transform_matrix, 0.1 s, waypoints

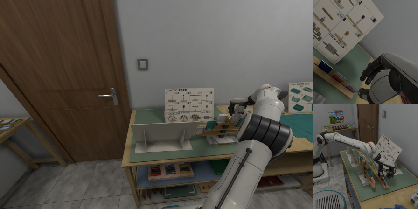R 621 -524 123, -1 -17 -99, 100 -2 0, 20, tips 21 46 176, 34 87 178, 9 87 178, -14 57 94, -30 55 85. Base. Camera 31 146 636, 84 -8 -53, -9 -100 0
matrix: 0.019 1.000 -0.008 0.621 0.985 -0.020 -0.170 -0.524 -0.170 -0.004 -0.985 0.123; gripper: 0.020; thumb: 0.021 0.046 0.176; index: 0.034 0.087 0.178; middle: 0.009 0.087 0.178; ring: -0.014 0.057 0.094; little: -0.030 0.055 0.085
base: 0.000 0.000 0.000

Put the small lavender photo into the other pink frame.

matrix: 0.019 1.000 -0.009 0.620 0.986 -0.020 -0.168 -0.517 -0.168 -0.006 -0.986 0.101; gripper: 0.021; ring: -0.014 0.056 0.093; little: -0.030 0.055 0.084
